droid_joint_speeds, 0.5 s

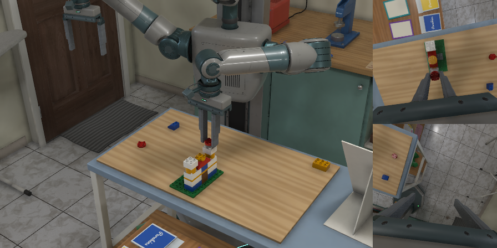R joints -5 126 31 105 -48 100 -149, 420 -432 270, 0 0 -100, 0 -100 0, 128. L joints 119 26 -105 82 -64 92 38, 652 149 142, 0 -1 -100, -26 -97 1, 30. Torso joints 531. Base. Camera 1887 647 1009, -78 -36 -52, -41 91 -3

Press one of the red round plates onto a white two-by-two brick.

[0.00, 0.00, 0.00, 0.00, 0.00, 0.00, 0.00, 0.00, -0.02, 0.00, -0.01, 0.02, -0.01, -0.02, 0.03, 0.84, 0.000, 0.000, 0.000, 0.000]
